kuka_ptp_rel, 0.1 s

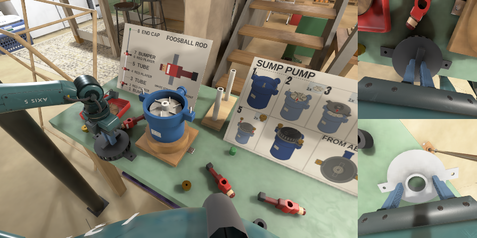R joints 107 108 -129 109 -103 71 53, 255 -525 21, 0 0 -100, -75 -66 0, 70. L joints 80 64 -99 104 -99 74 23, 425 320 43, -1 0 -100, -34 -94 0, 13. Torso joints 395. Base. Head 11 46. Camera 108 16 524, 68 14 -72, 20 -98 0

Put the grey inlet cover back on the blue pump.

R: PTP_REL {A1 -0.02, A2 -0.02, A3 -0.02, A4 -0.03, A5 0.01, A6 -0.03, A7 0.24}
R: GRIP(29.7)
L: GRIP(0.0)
